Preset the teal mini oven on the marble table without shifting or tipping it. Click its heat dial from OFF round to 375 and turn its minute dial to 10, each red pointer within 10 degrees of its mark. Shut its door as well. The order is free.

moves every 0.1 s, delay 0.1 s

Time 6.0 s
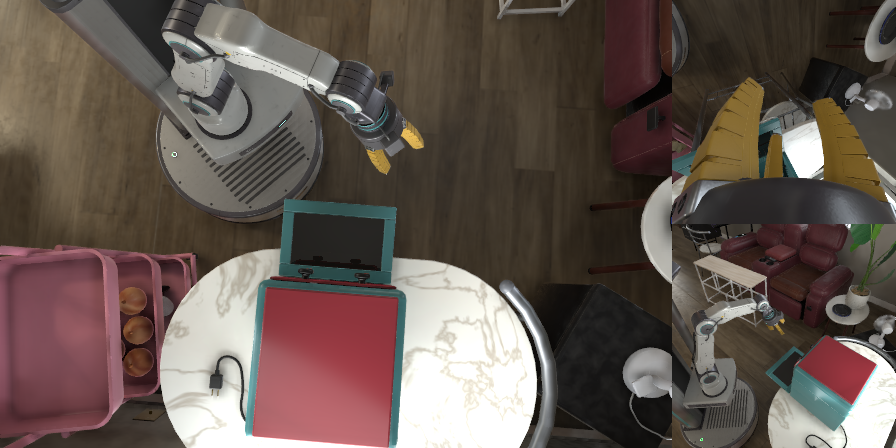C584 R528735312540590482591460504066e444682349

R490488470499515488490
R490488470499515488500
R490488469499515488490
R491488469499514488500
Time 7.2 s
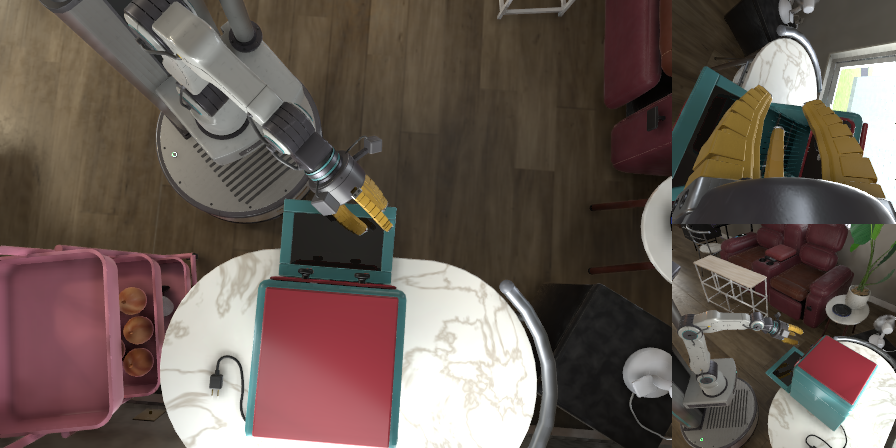C584 R517719274561557445541418460045e430680351

R490489473498510488500
R493492480499507491500
R496496488499504495500
R497498493499502498500
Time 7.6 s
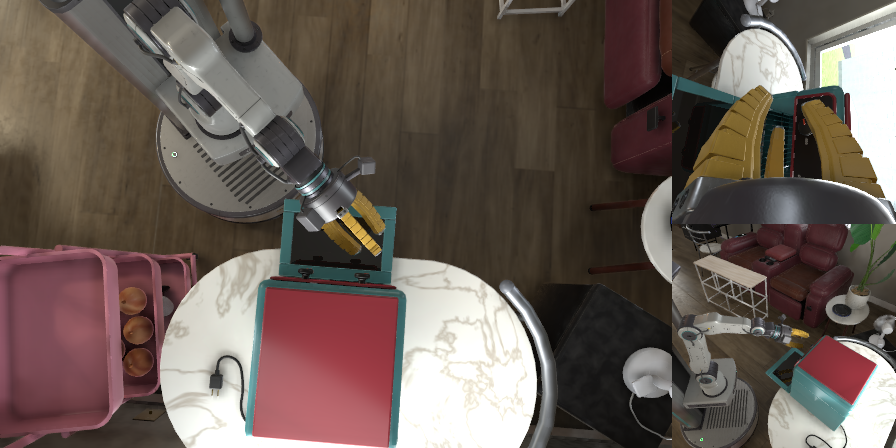C584 R514714264562546436522412458043e430680351

R498499496
hold
hold
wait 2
R499501496
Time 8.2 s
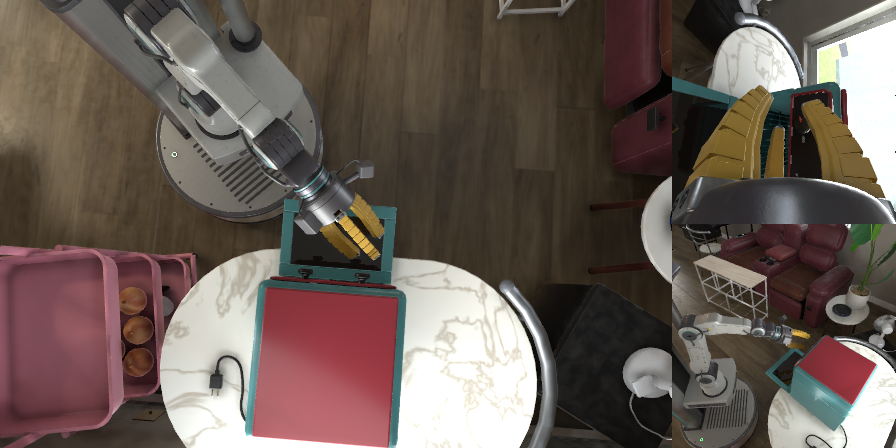C584 R513714263561545435521412458043e430680350

R499502492500501500500
R498502488499502500500
R498502485
R498502483499502501500
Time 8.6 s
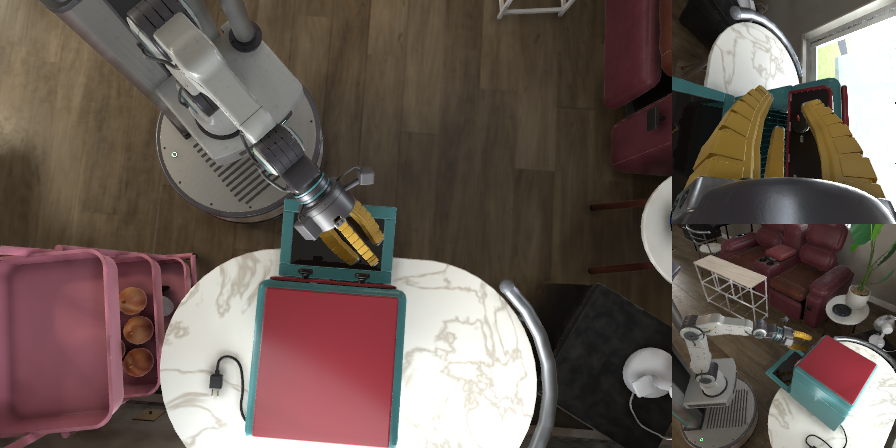C584 R513715259560545434520411459043e431680349

R498502483499502501478
R498501486
R498500490499501500500
R499500494
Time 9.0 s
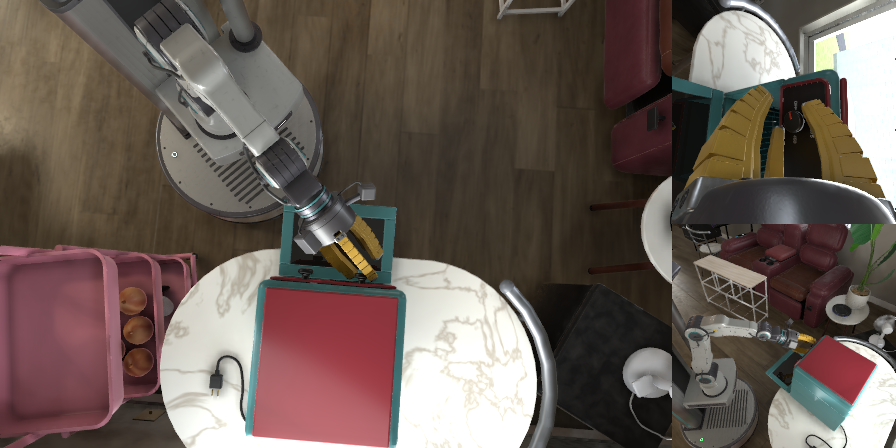C584 R512715253558545432520411459043e434681345

R499500497499500499500
R499500499
R500500499500501498500
R500500499500501498500
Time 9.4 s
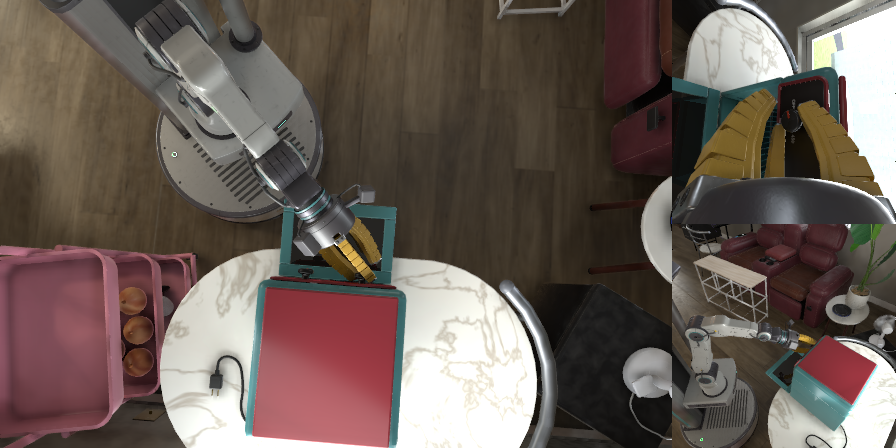C584 R512715252558543431519410460032e434681345

R500500499499501498500
R500500499499501496500
R501500499499502493500
R501500499498503488490
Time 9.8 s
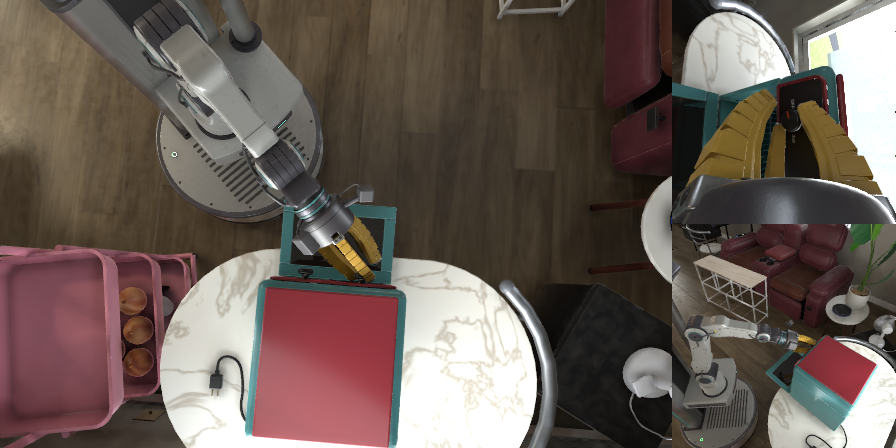C584 R512715252559539430514409461031e434681345

R501499499497503484500
R501499499498503483500
R501499499498503482500
R501499499498502482500
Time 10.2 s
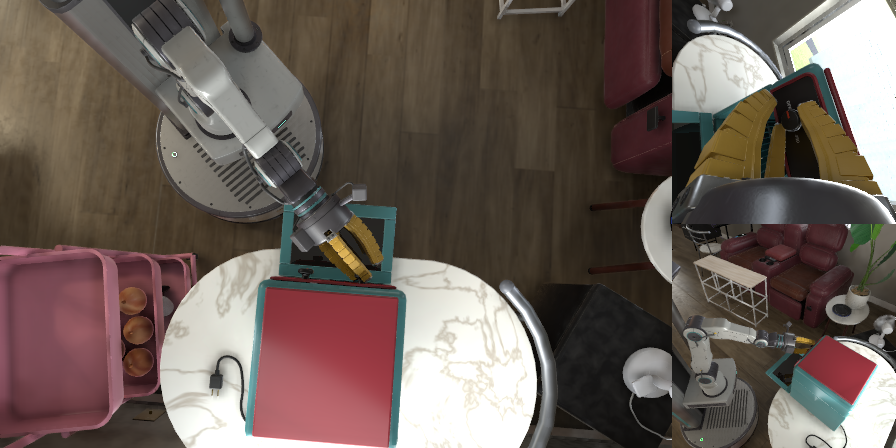C584 R512715252563522425490407465031e433681346

R501499499499502482500
R501498499499501482500
R501498499499500481500
R500498499499500481500
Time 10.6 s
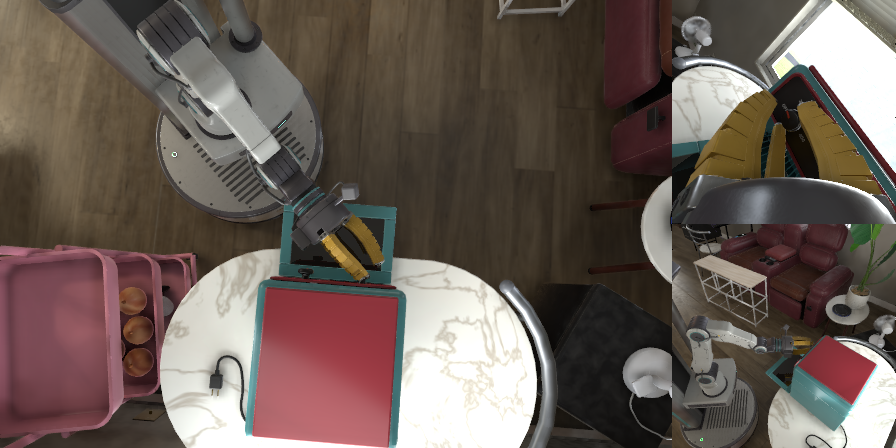C584 R513714252565502424464412468030e435681344

R500498499499499482500
R500498499499498482500
R500498499498498481504
R500498499498497481500
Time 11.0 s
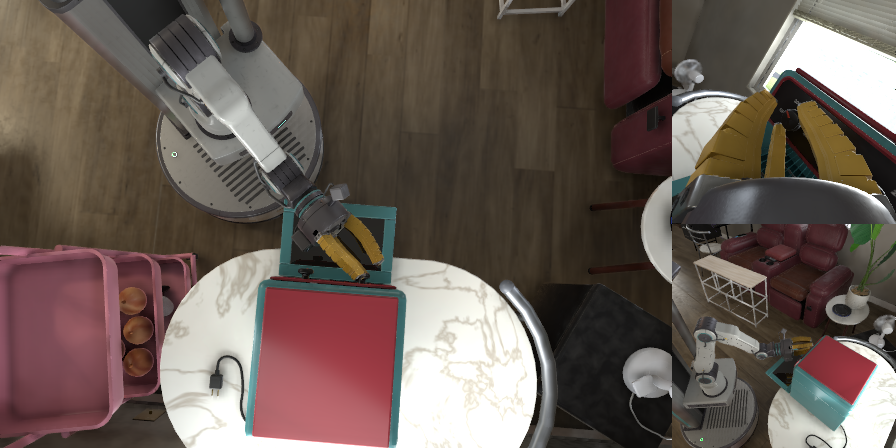C584 R512713252563482425441425469030e439683339

R500498499498496482500
R500498499497496483500
R500498499496496484500
R500499499497496487500
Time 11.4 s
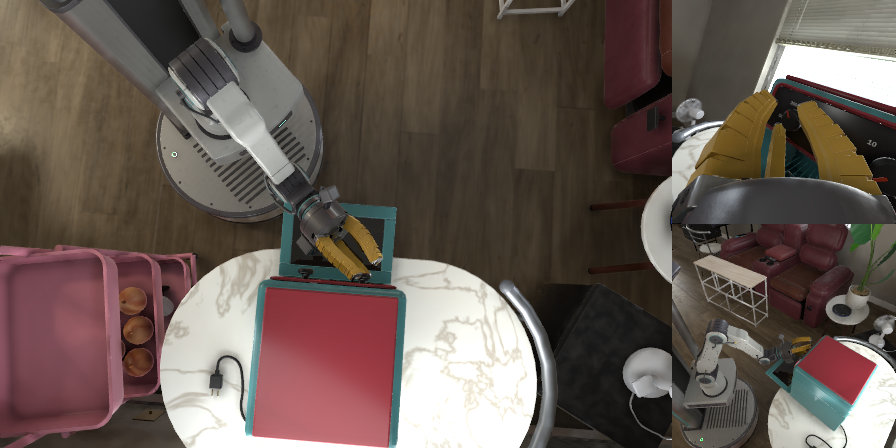C584 R512713253559462429425442468030e446687331

R500499499498497492500
R501499499499499496500
hold
hold
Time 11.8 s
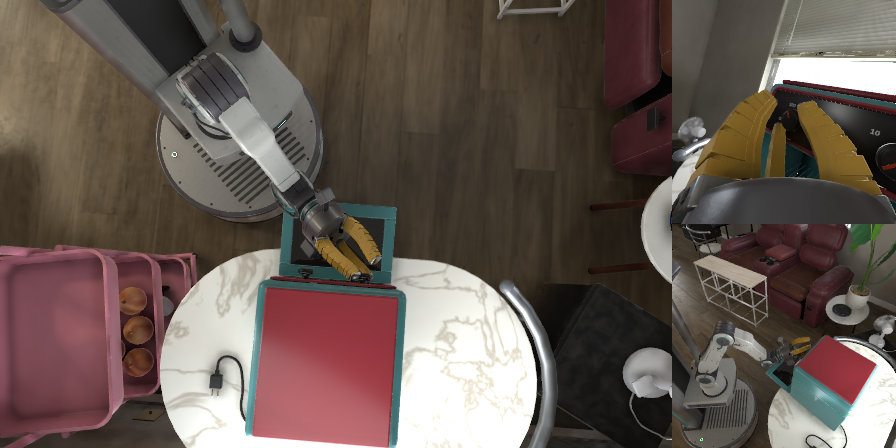C584 R512713253557454432420449468030e450690327

R501499499500500499516
hold
hold
hold
hold
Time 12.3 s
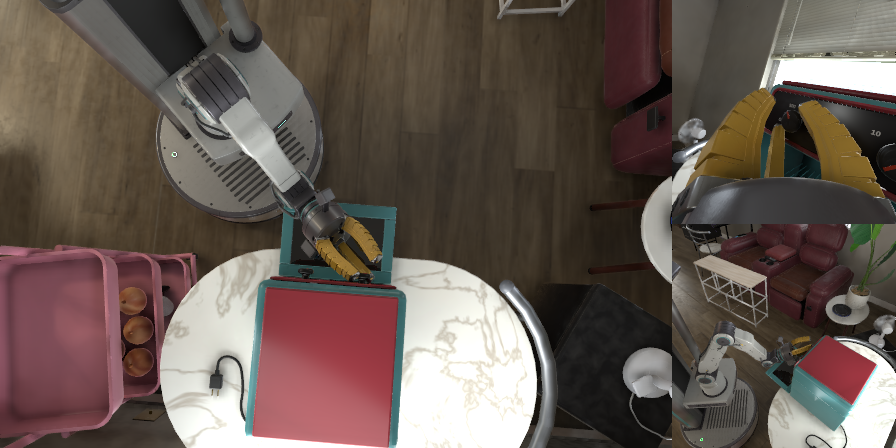C584 R512712253557453432420450467039e450690326

hold
R500500499501500501500
R500501499501501504500
R500501500502502507500
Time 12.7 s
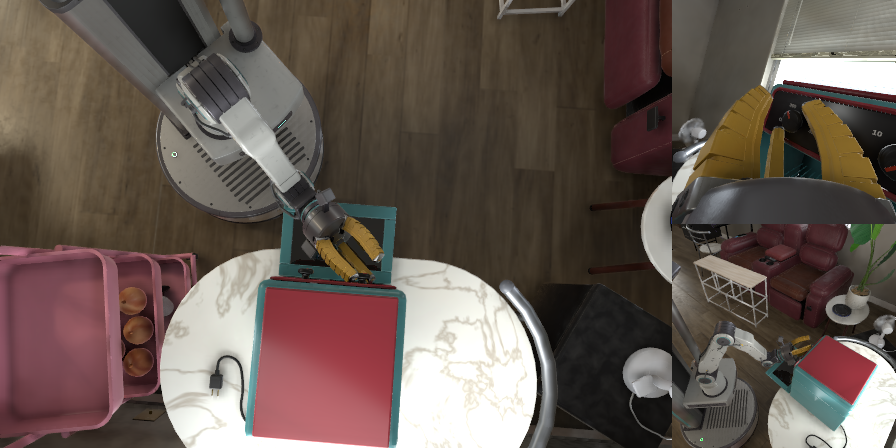C584 R512712252557454432420450467044e450690327

R500501501503503512500
R500501500503504516500
R500501500503504518500
R500501500503503518500
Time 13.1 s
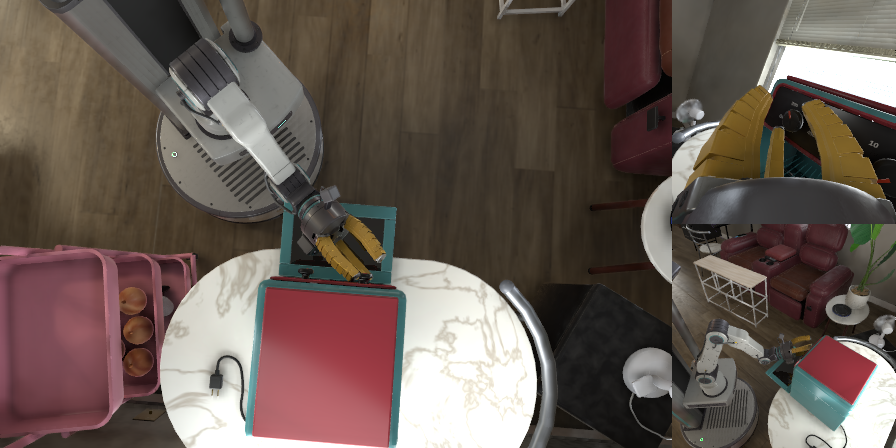C584 R512713253561466428428438469044e445686332

R500501500503503518500
R501502500503502519500
R500502500503501519500
R500502500502501518500
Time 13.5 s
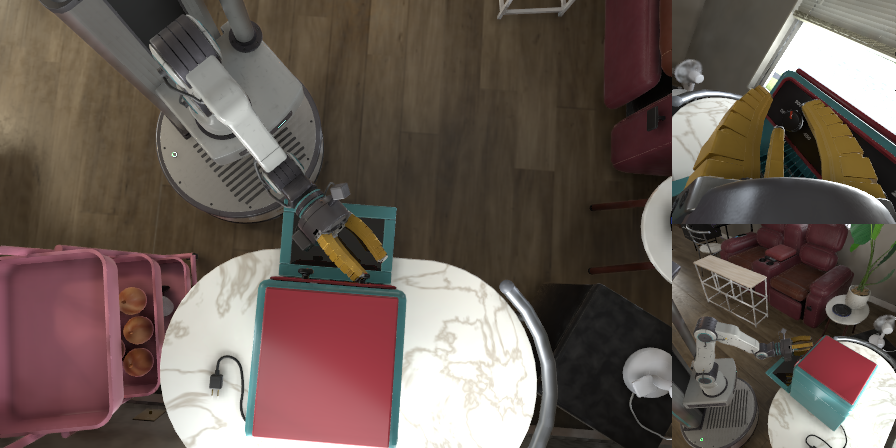C584 R513713253564487424447421469044e439683340

R500502499502500518500
R500502499502500519500
R499502500502499519500
R499502500502498518500
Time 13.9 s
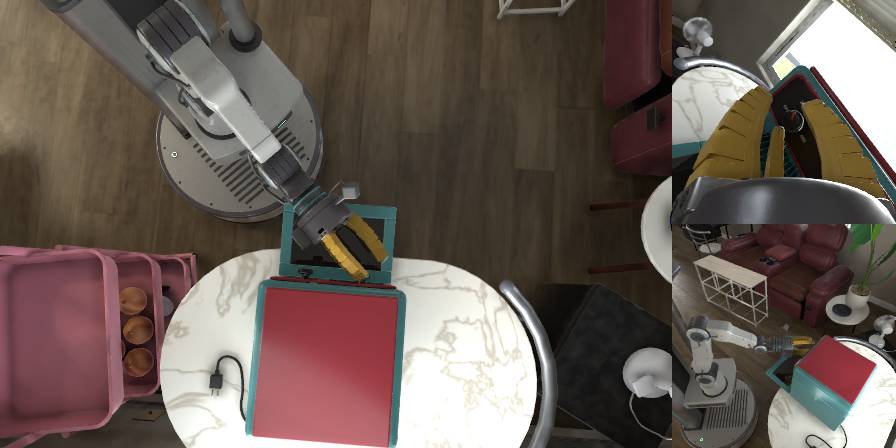C584 R513714253565507424471410467044e435681345

R499502499503498518500
R499502498503497518500
R498501498503497518500
R498502498504496517478
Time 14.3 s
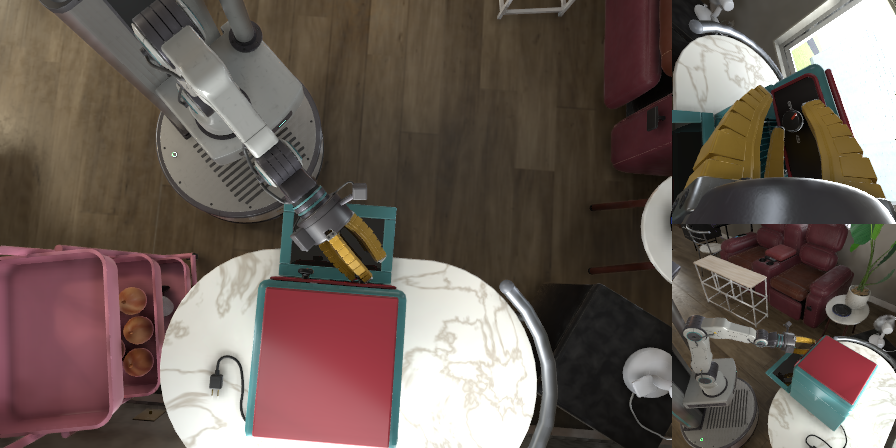C584 R513715253562527427498407463044e433681346

R499502498503497514500
R499502498502498510500
hold
R500500500500500500500
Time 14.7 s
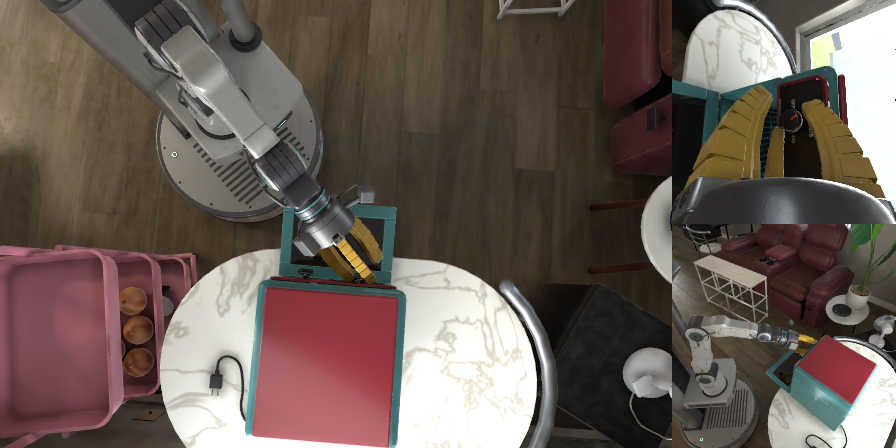C584 R512715252558543431519410460043e434681345

R500500500500500498500
R500501500500501498500
hold
R501501499500501498500
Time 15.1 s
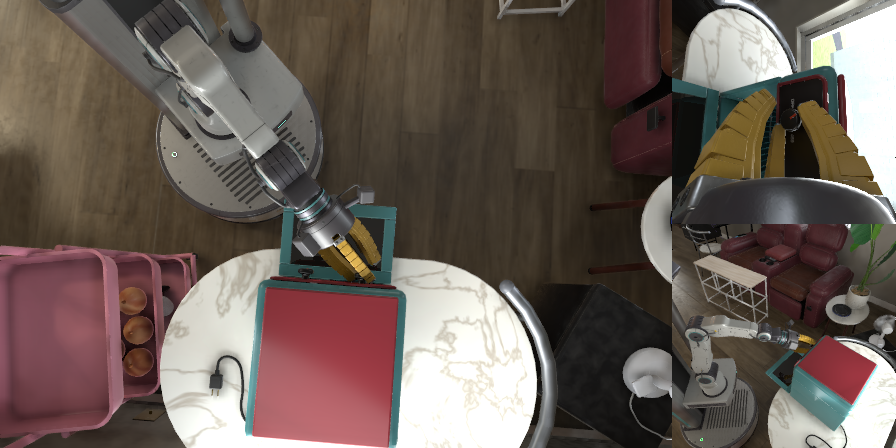C584 R512715252558542431518410460032e434681345

R501501499499501495500
R501501499499502493500
R502501499498503489490
R502500499498503484500
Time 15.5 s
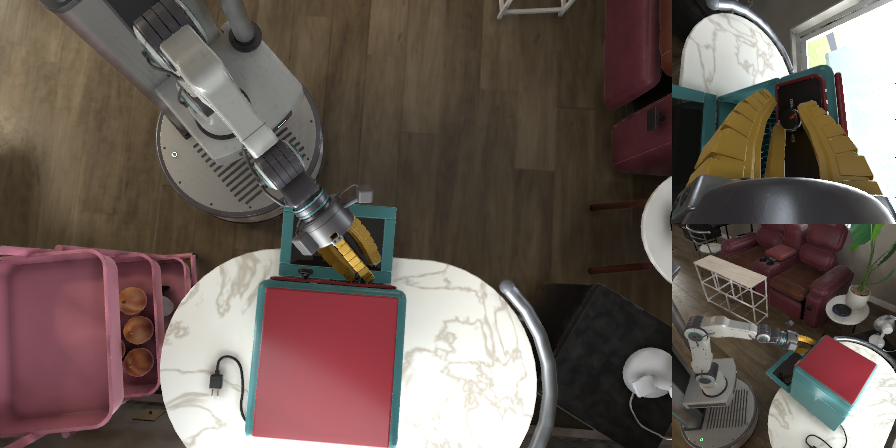C584 R512715252559538429512409461032e434681345

R502500500498503482500
R502500500498503482500
R502499500498502481500
R502499500499502481490
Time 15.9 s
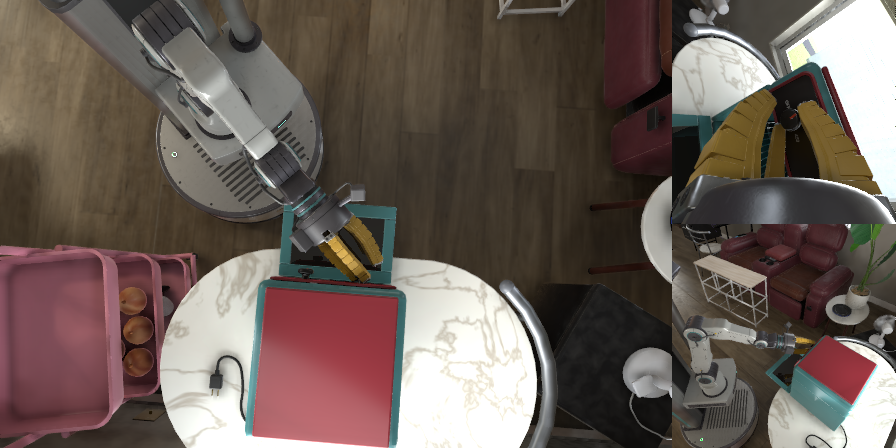C584 R512714252563519425487407465031e433681346

R502499500499501481490
R502499500499500481500
R502499500499500481504
R501499500499499481500
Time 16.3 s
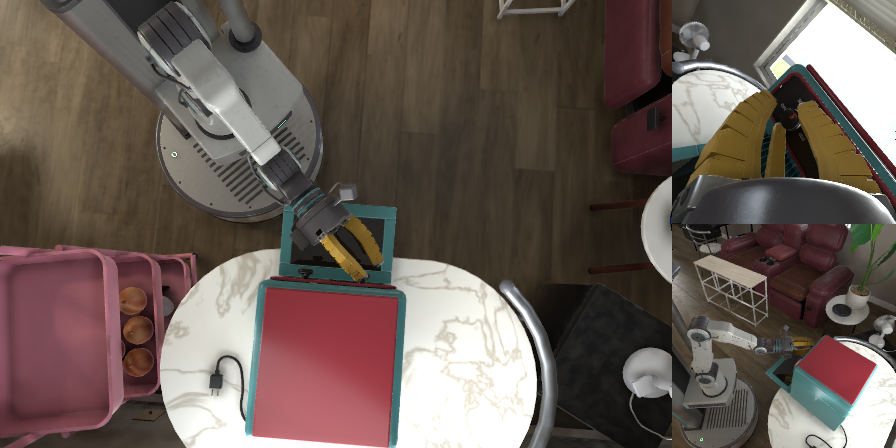C584 R512714252564499423461414468030e436682343

R501499500499498481500
R501499500498498481500
R501499500498497482500
R501498500498496482500
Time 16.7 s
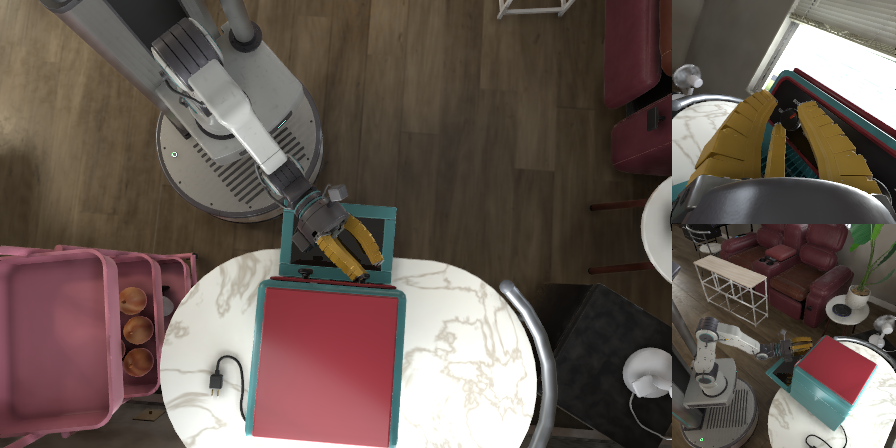C584 R512713252563479425439427469031e441684337

R501498500497496482500
R501498500497495483500
R501499500497496487500
R501499500498497491500
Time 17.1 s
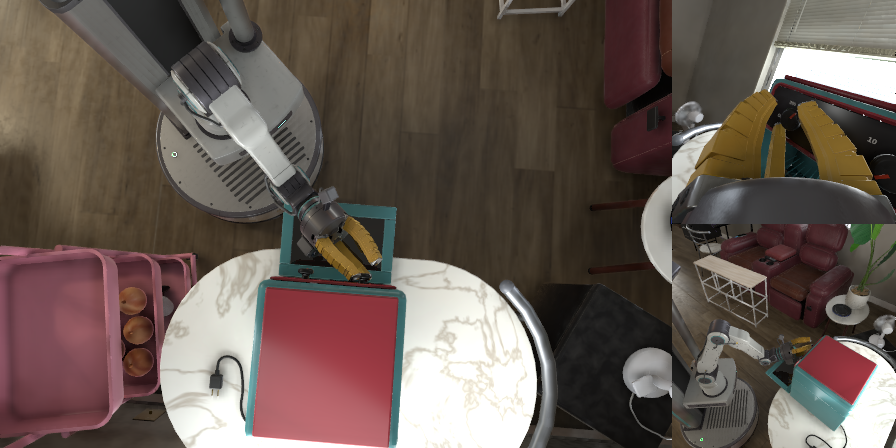C584 R512713252559460430424444468031e447688329

hold
R501499500500499498500
hold
hold
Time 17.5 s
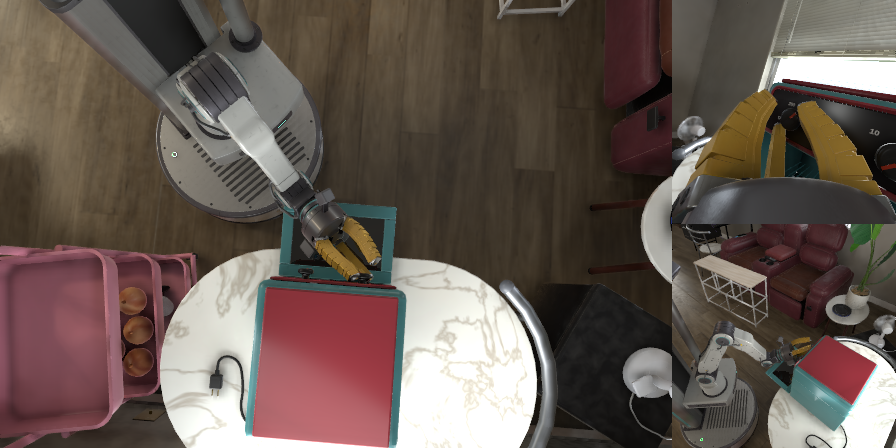C584 R512713252557455432420449468031e449690327

R501499500500499499516
hold
hold
hold
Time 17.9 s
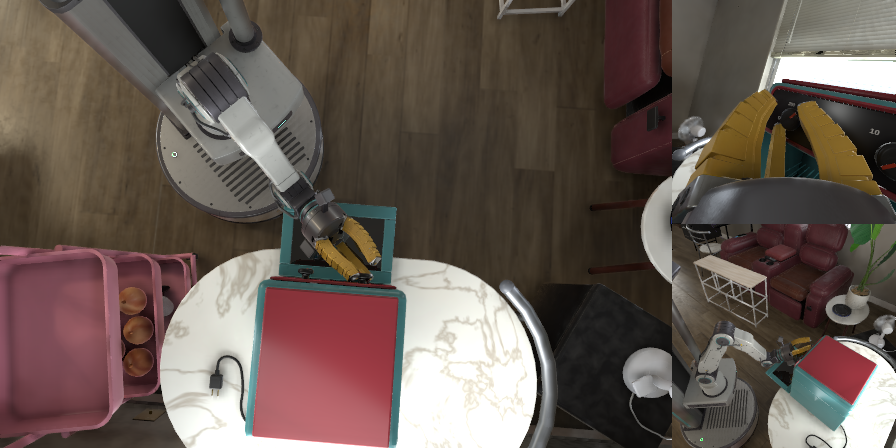C584 R512713252557454432420449467031e449690327

R501500500
hold
R500500501
R500500504
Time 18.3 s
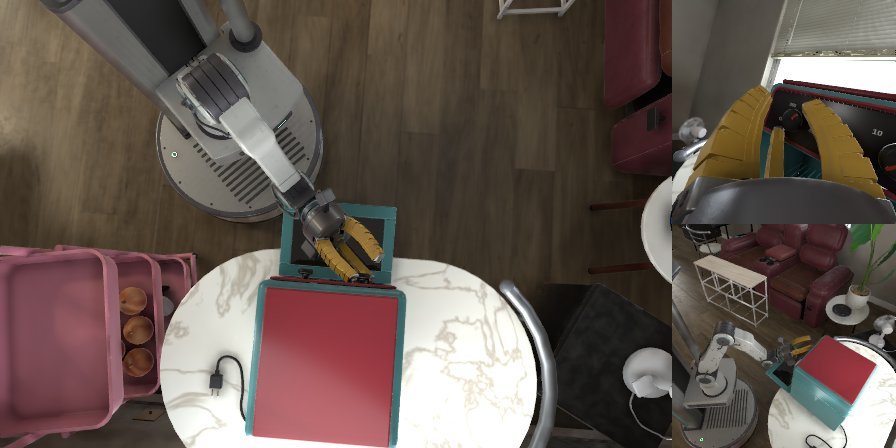C584 R512713252557454432420450467045e450690326

R499500508500499501500
R498500511500500503500
R497500511501501506500
R495501508501503510500
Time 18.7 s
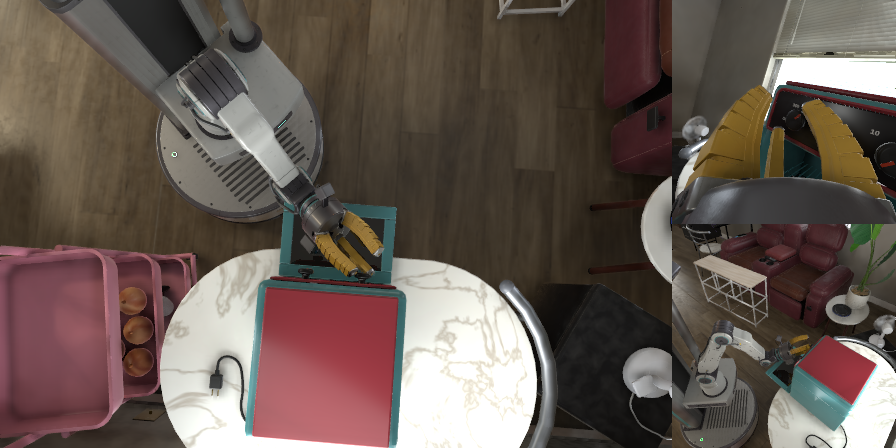C584 R512713256559455432421448467045e449689329

R492500505501504514500
R490501502502505516500
R490501500502505517500
R490502499502505517500
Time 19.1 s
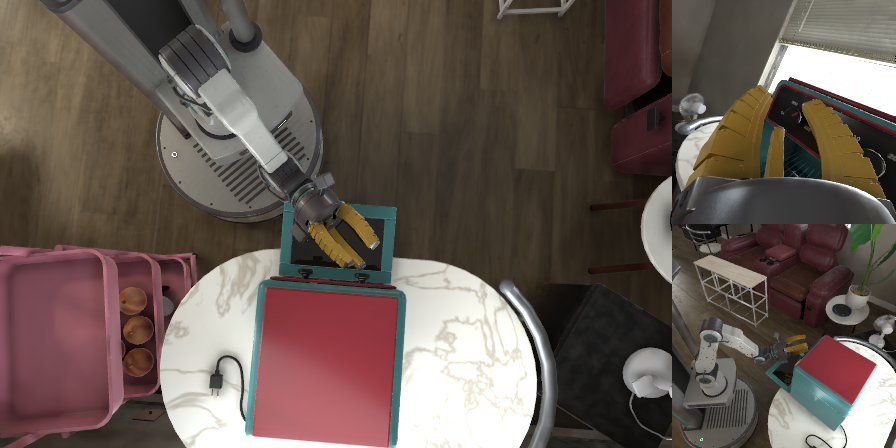C584 R509713258562468428431434470045e441684337

R489501500502504517500
R489501500503504518500
R490501500503503518500
R490502500503503518500
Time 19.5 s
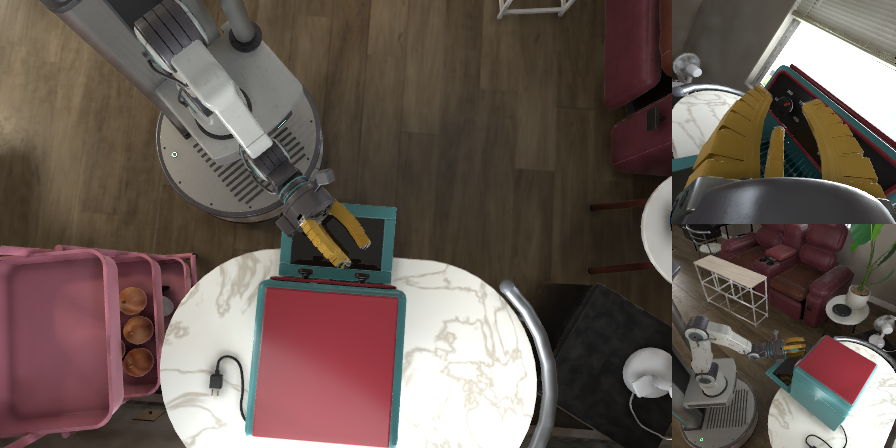C584 R505713259563487423449419472045e433681346

R489502500502502518500
R489502500502502518500
R489502500503501518500
R489502500504500517500
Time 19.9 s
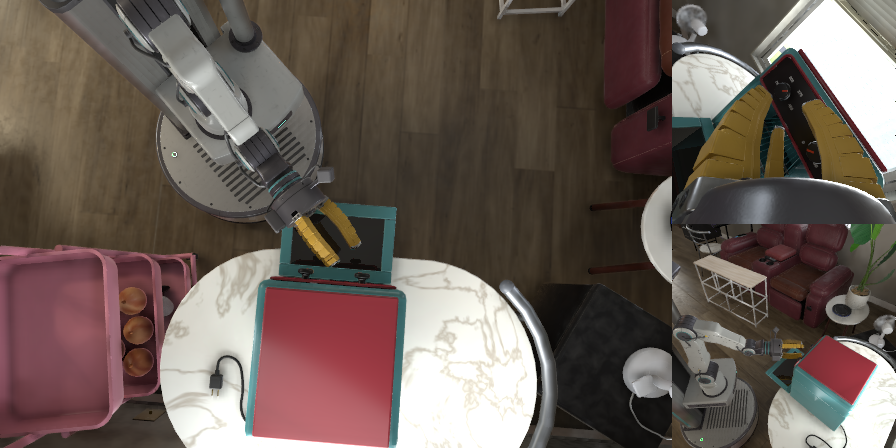C584 R500714259561506421472409471045e427680354

R489501499503500517500
R489502499503499518500
R490502500504498518500
R490502500504498517500
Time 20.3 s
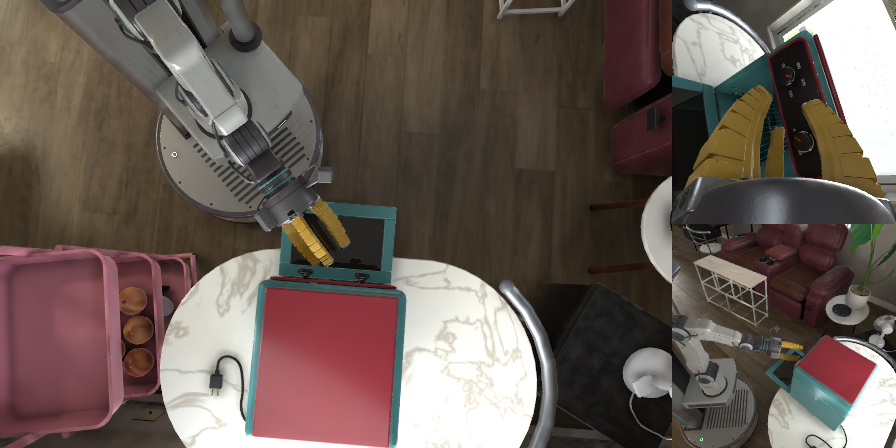C584 R495715259557526422497406467045e423680358

R489502500504498516500
R489502500504497517500
R489502500504497516500
R490502500504497514500
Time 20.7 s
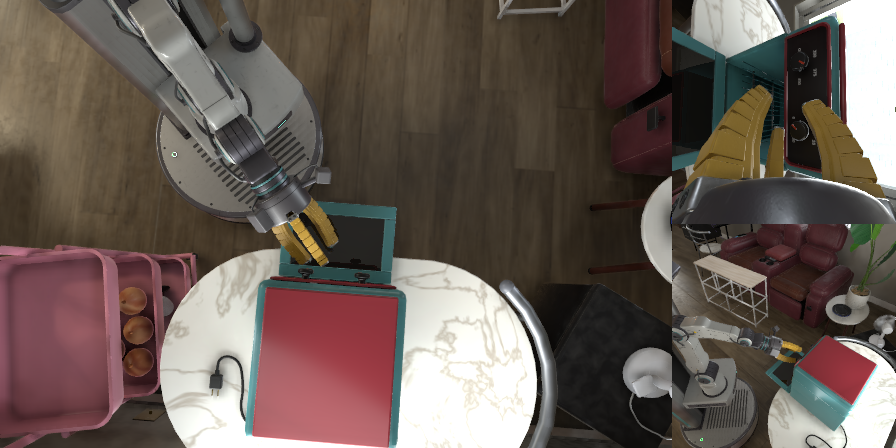C584 R491715260551544426523410462045e423680359

R493501500504497511500
R495501499503498507500
R497501499501499504500
hold
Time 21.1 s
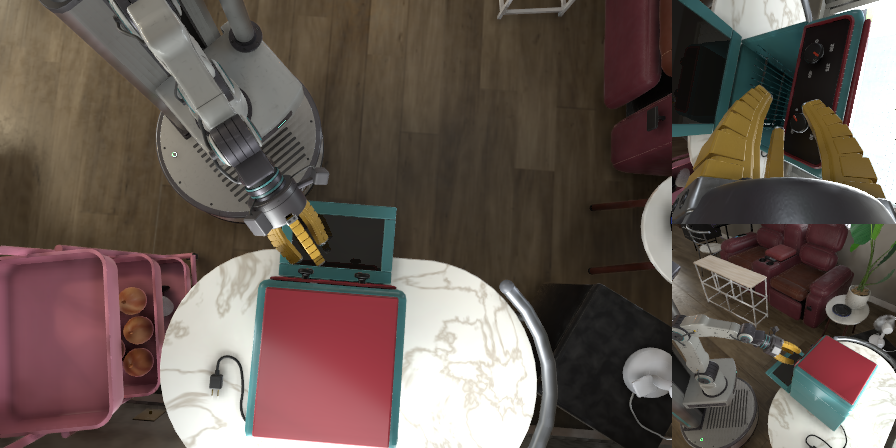C584 R488716260545556431539418459045e424680358

hold
hold
hold
hold
R500501498
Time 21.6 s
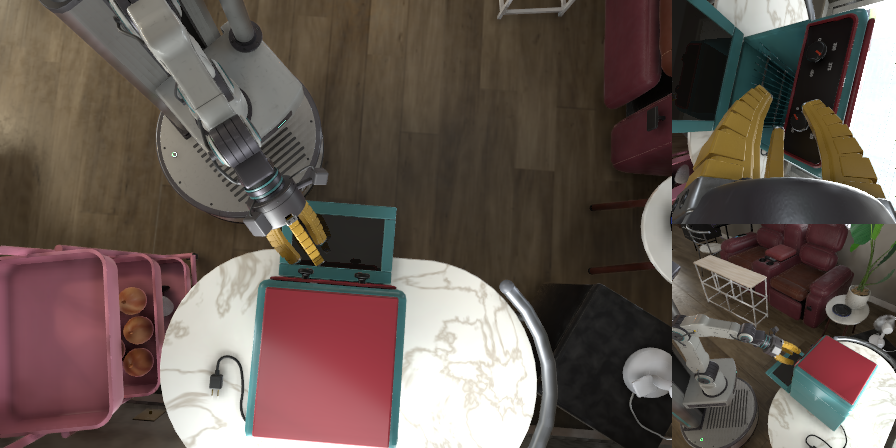C584 R487716260545557431540418459045e424680358

hold
hold
hold
R500500497501500501500
R499500494
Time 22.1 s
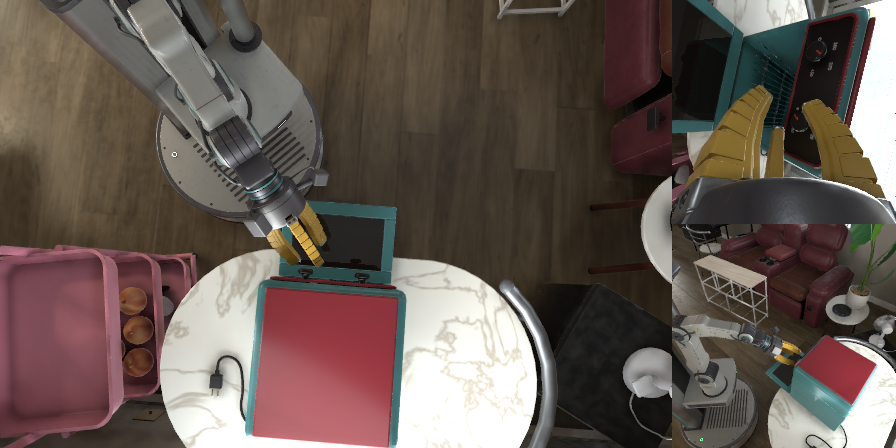C584 R487716260545557431540418459045e424680357

R499500489500501501500
R499499486500501501477
R499500488500501502500
R498501491
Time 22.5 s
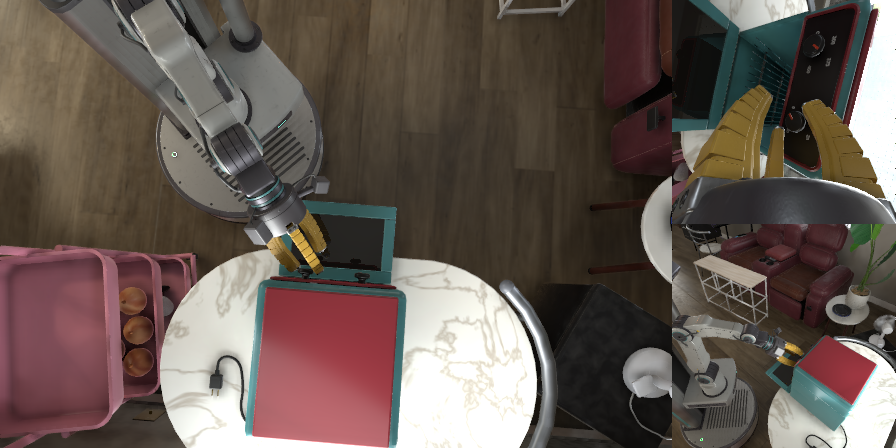C584 R487716257543558431541419458045e426680354

R499500495499501500500
R500500498499501499500
R500500500499501498500
R500500500499501498500
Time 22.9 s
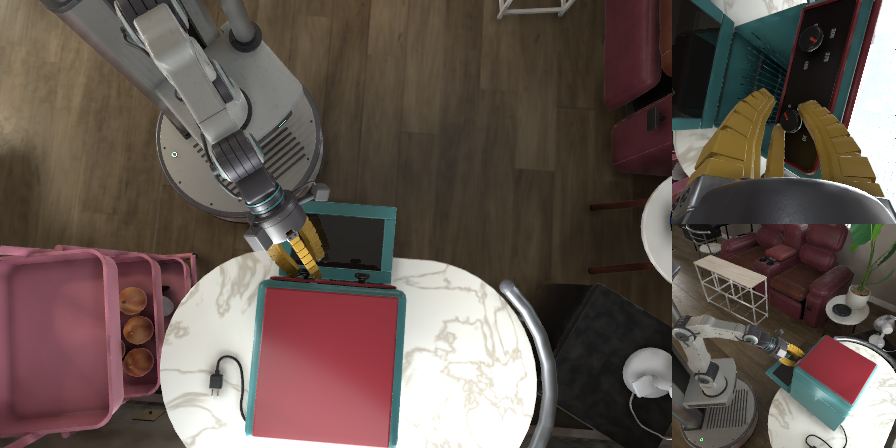C584 R487716254542558430541419458034e427680353

hold
R501501499499501498500
R501501499498501496500
R501501499497502494500
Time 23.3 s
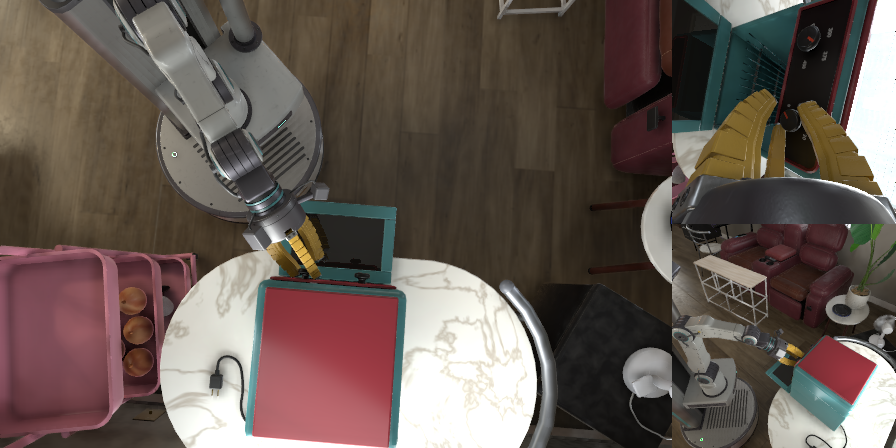C584 R487716254543555429539417459032e426680354

R501500499496504490500
R502500499495505486500
R502500499495505484500
R502500499496505483500
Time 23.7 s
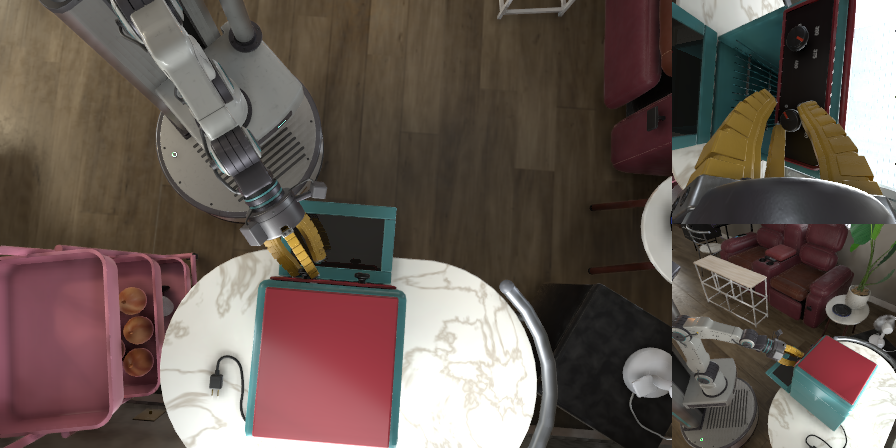C584 R487715254547544423524410463032e424680356

R502500499496504483500
R502499499497504483500
R502499499498503482490
R502499500498503482500
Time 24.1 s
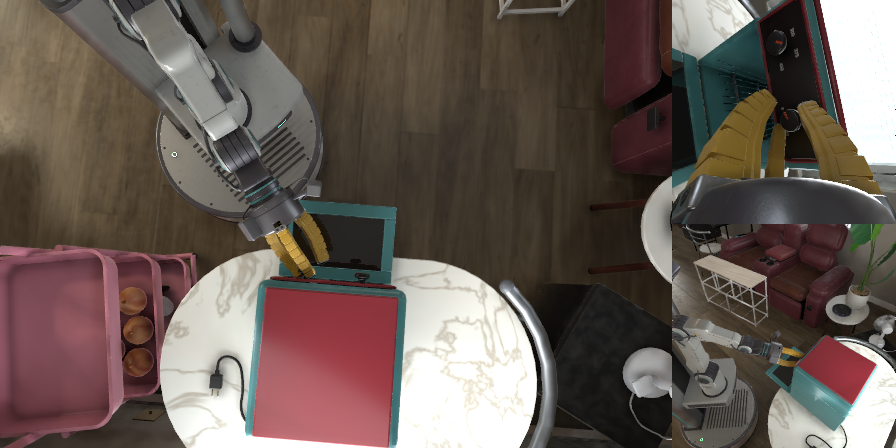C584 R488715253550526418498405468032e424680358

R502499500498502482500
R502499500498502482500
R502499500498501481500
R501499499498501481500
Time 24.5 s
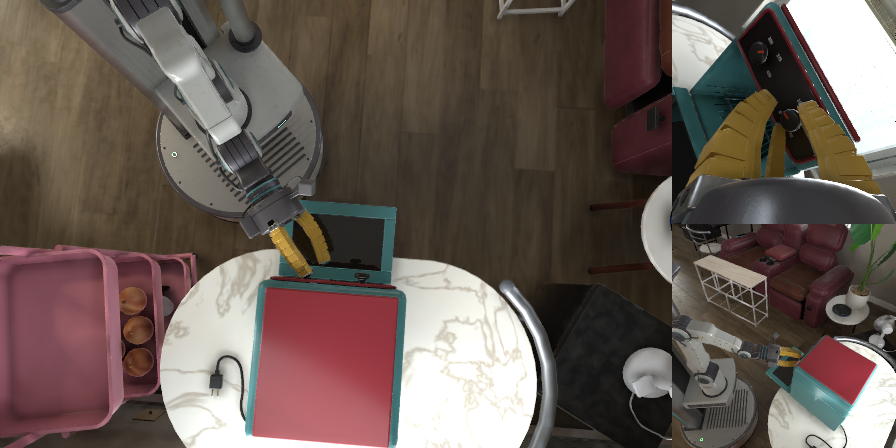C584 R488714253552509415471408472031e425680356

R501499500499500482500
R501498500499499482500
R501498500498499482500
R501498500498498481500
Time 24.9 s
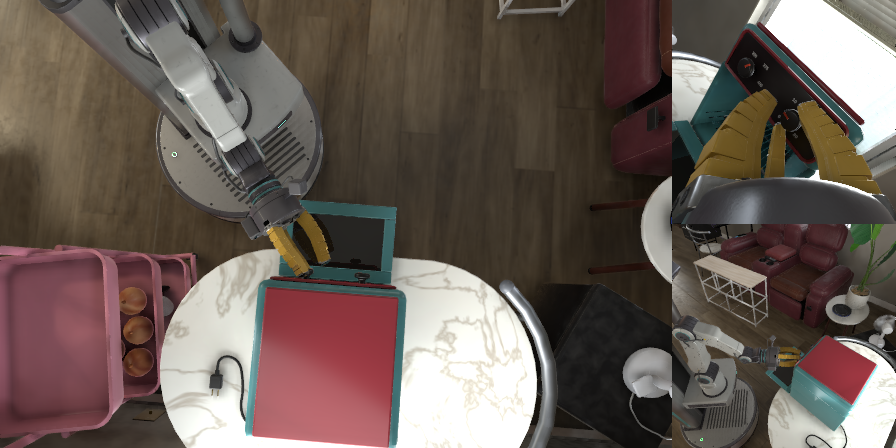C584 R488713254552493415447419474031e427680352

R501498500498497481500
R501498500497497482500
R501498500497496482500
R501498500497496482504
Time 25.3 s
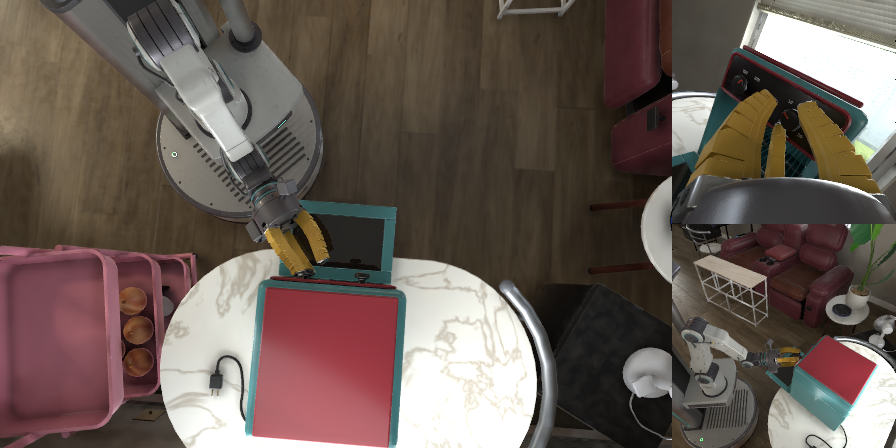C584 R488713254551475417428435475031e432681344

R501498500496495483500
R501498500495495483500
R501498500494494483500
R500499500494494484500
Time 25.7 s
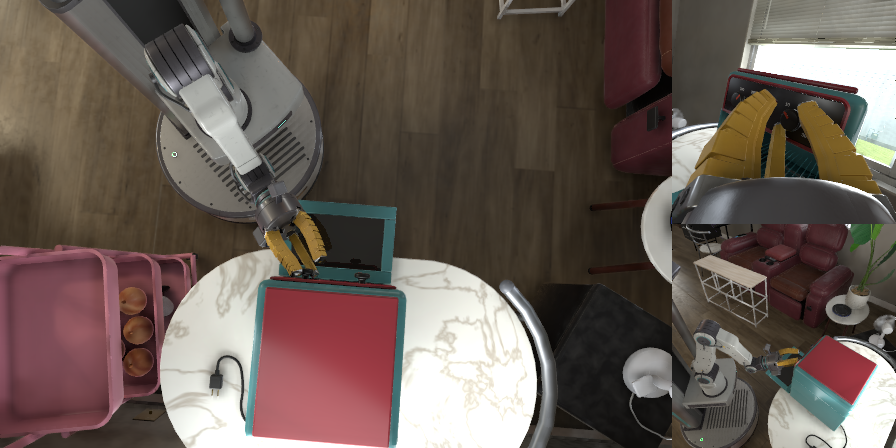C584 R487712254547458423415454473031e438684334

R501499500495496488500
R501499500497497493500
R501499500498498496500
hold
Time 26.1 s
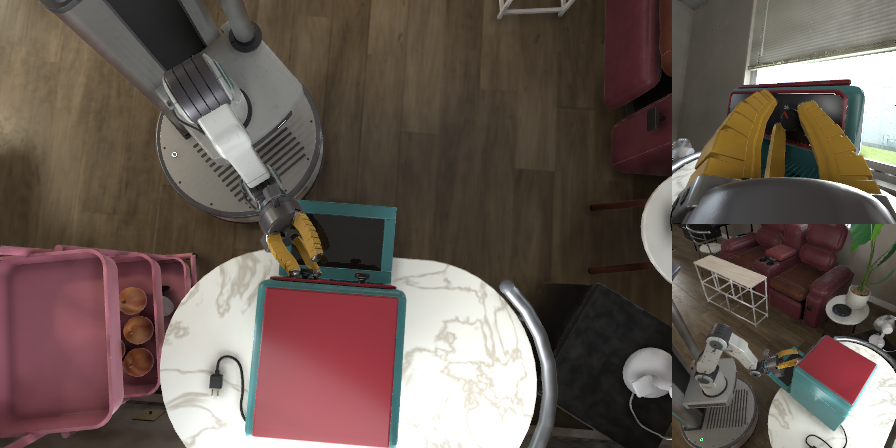C584 R487712254543445429410467471031e443688326

hold
R501499500500499499515
hold
hold
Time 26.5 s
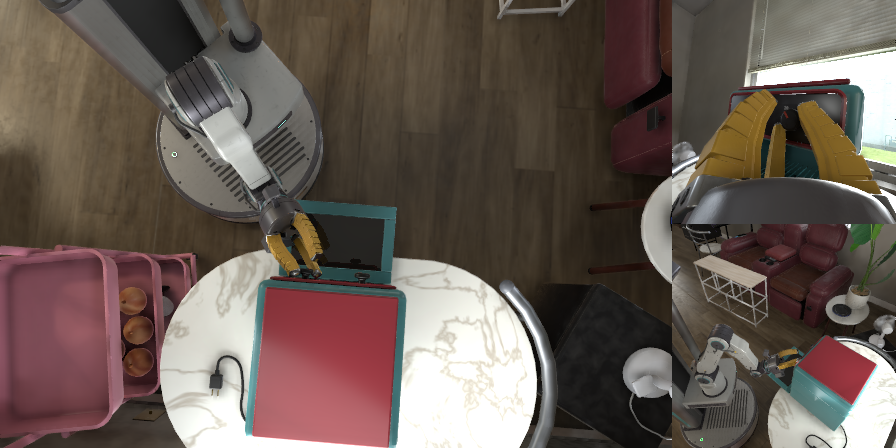C584 R487712254543444429410469470031e444689325

hold
hold
hold
hold
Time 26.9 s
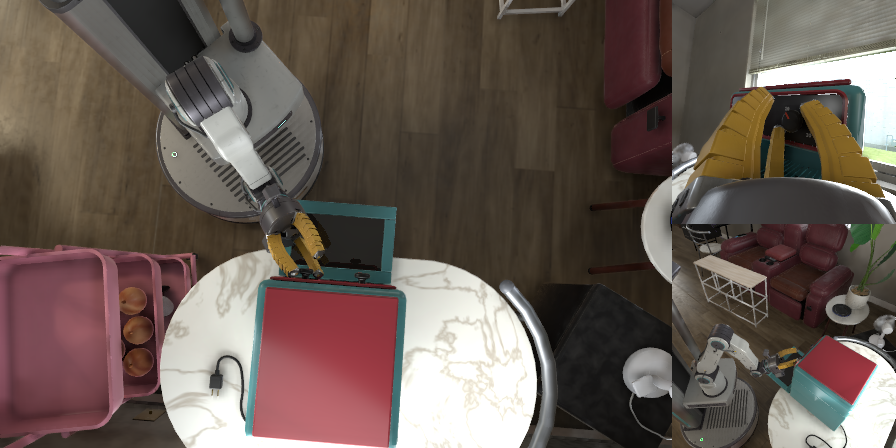C584 R487712254543443430410469470044e444689325

R501500502
R501501507500499501500
R503503512502498502500
R507505514505497504500
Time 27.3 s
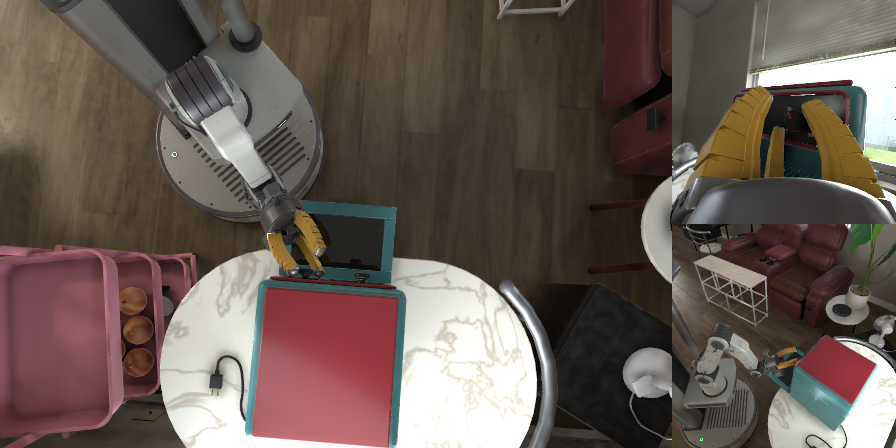C584 R487712256544443430410469469044e444688325

R511509514508497507500
R514514513510497510503
R515517512512497513500
R516518512513496514511
